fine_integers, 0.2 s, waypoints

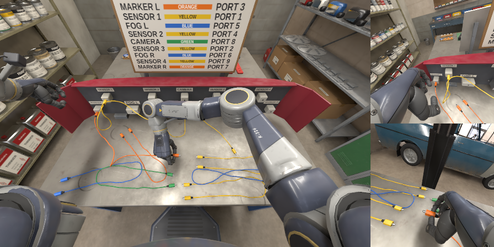R 349 48 882, -1 -37 -93, -99 13 -4, 2, tips 18 34 106, 19 58 108, 7 45 63, -10 43 56, -22 42 51. L 473 446 1103, 19 -32 -93, -87 -50 -1, 15, tips 17 -26 106, 17 -68 108, 6 -43 74, -10 -40 66, -21 -39 60. Base. Head 0 52. Camera 109 2 1435, 61 0 -79, 0 -100 0
34928,4768,88178,18785,-21537,3952,224,1793,3404,10577,1890,5783,10787,661,4473,6278,-1025,4301,5563,-2187,4175,5078,47271,44585,110270,25239,-14567,4980,1504,1695,-2585,10598,1738,-6845,10764,646,-4332,7444,-994,-4036,6605,-2145,-3932,5976,0,0,0,-17,9081

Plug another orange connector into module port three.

38512,5679,90321,23893,-18281,6236,0,1824,4203,10175,2049,4826,10226,662,4475,6269,-1035,4358,5527,-2119,4077,5153,47255,44567,110256,25241,-14569,4980,1542,1693,-2588,10598,1759,-6811,10747,648,-4331,7378,-1002,-3953,6546,-2166,-3910,5825,-25,-1,2,-47,9073
